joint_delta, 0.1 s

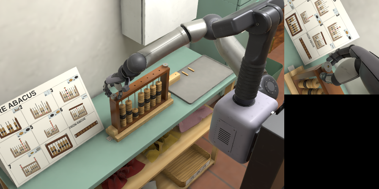R joints 131 0 62 90 -83 -51 70, 490 165 225, -1 -1 -100, 94 33 -1, 28, tips 12 19 104, 20 60 105, 5 60 105, -8 34 55. Torso joints 720. Base. Camera -277 762 1086, 54 -52 -66, -70 -71 0

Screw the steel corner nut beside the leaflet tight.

R387596589483560557075501t500500500i500500500m500500500r500500500 B500500500
